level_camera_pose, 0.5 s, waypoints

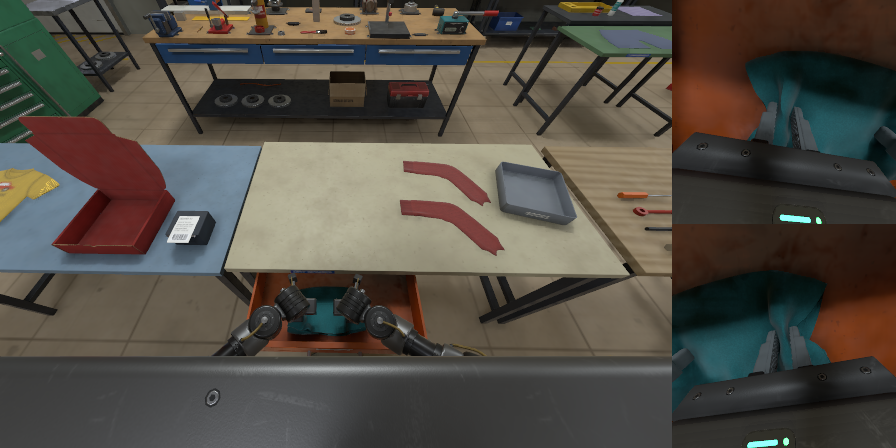R 47 829 216, 0 98 20, 100 0 -1, 18. L -117 829 219, 0 98 20, 100 0 -1, 21. Base. Head 0 55. Camera 1563, 0 82 57, 100 0 0
R512707304500598520600500499018 L471707305500598520600500499021 B500500500 E500500

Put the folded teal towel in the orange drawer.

R516708304500598520600500499062 L467708305501598520600500499062
